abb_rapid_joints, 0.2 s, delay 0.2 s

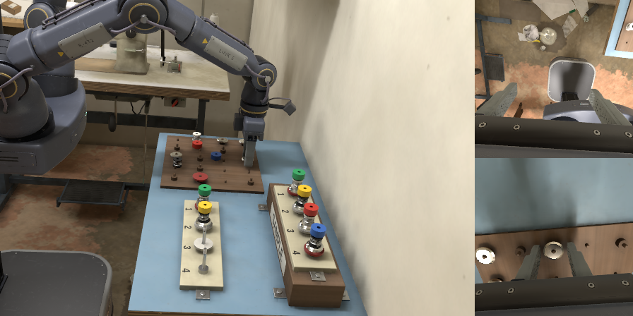R joints -5 60 1 63 -25 61 19, 614 -154 876, 0 0 -100, -2 -100 0, 40. L joints -21 1 -4 105 -19 80 21, 356 207 1123, 0 0 -100, 0 -100 0, 110. Torso joints 531. Base. Camera 430 -1270 1451, 13 88 -46, 99 -9 11
T_ROB_R: MoveAbsJ [-4.6,59.9,1.5,62.9,-24.6,61.4,19.1], vmax, fine, tool0;
T_ROB_R: g_MoveTo 39.9;
T_ROB_L: MoveAbsJ [-20.7,1.1,-4.3,105.1,-19.5,80.3,20.7], vmax, fine, tool0;
T_ROB_L: g_MoveTo 110.0;
Set_torso [530.7];
Set_base [0.0,0.0,0.0];

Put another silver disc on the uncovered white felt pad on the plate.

T_ROB_R: MoveAbsJ [-4.6,59.7,1.5,62.8,-24.5,61.7,19.0], vmax, fine, tool0;
T_ROB_R: g_MoveTo 23.5;
